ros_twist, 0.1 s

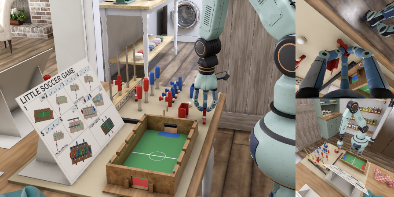R 282 -253 76, 1 -6 -100, -11 99 -6, 9, tips 0 -9 146, 13 7 147, -12 6 146. Base. Camera 146 1052 661, 25 -89 -39, -96 -27 -2

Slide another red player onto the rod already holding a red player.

twist: {linear: {x: 0.001, y: 0.002, z: 0.060}, angular: {x: 0.00, y: 0.00, z: 0.00}}
gripper: {position: 0.000}
thumb: {thumb_x: 0.000, thumb_y: 0.000, thumb_z: 0.000}
index: {index_x: 0.000, index_y: 0.000, index_z: 0.000}
middle: {middle_x: 0.000, middle_y: 0.000, middle_z: 0.000}
cmd_vel: {linear: {x: 0.000, y: 0.000}, angular: {z: 0.00}}
